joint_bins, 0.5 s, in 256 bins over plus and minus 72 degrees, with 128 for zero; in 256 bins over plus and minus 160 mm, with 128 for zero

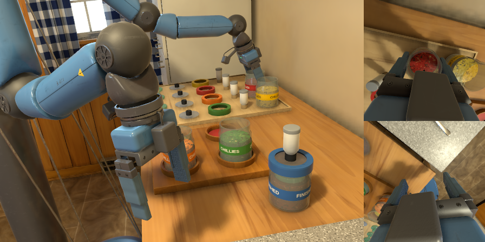R joints 36 -2 116 0 -106 0, 371 -430 125, 11 -8 -99, -60 -80 0, 94. L joints 7 37 48 0 -65 0, 713 298 72, 34 4 -94, 13 -99 0, 78. Torso joints 829. Base. Camera 416 -826 410, -1 92 -39, 99 -4 -10

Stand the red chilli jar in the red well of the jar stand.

128 128 128 128 128 128 255 126 122 163 128 98 128 184 128 128 128 128
